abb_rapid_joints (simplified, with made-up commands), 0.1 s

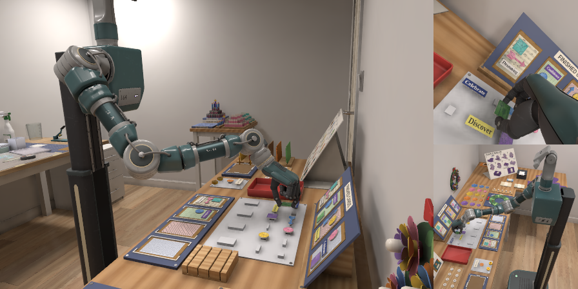R joints 37 9 -42 73 5 -67 42, 655 -16 36, 3 0 -100, 100 -5 3, 14, tips 15 26 124, 15 67 125, 6 44 67, -10 40 59, -21 40 54. Torso joints 776. Base. Camera 740 -919 420, -31 93 -21, 95 31 -4
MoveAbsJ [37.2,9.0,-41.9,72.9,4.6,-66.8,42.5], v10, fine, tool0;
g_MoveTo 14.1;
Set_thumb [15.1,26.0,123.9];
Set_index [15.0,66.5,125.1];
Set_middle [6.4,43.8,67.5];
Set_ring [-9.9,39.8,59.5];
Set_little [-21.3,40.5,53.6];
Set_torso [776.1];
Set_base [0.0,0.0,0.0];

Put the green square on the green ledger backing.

MoveAbsJ [30.3,14.3,-42.4,86.6,3.6,-72.0,44.8], v600, fine, tool0;
g_MoveTo 0.5;
Set_thumb [15.8,33.8,122.6];
Set_index [15.8,58.6,123.2];
Set_middle [6.4,43.7,65.2];
Set_ring [-9.9,40.8,57.3];
Set_little [-21.1,40.3,52.2];
